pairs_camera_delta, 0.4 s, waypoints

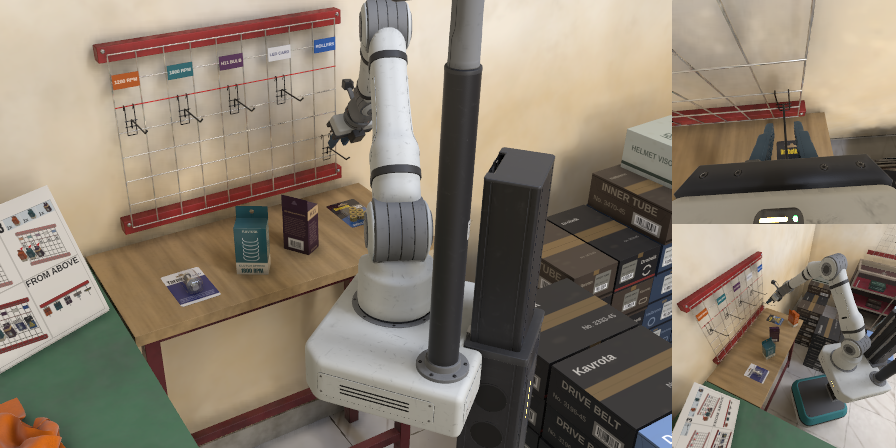R 6 -216 2099, -34 38 86, 86 -25 45, 28. Camera 1018, -1 -87 -48

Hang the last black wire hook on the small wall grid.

position x=-10 y=+28 z=+36
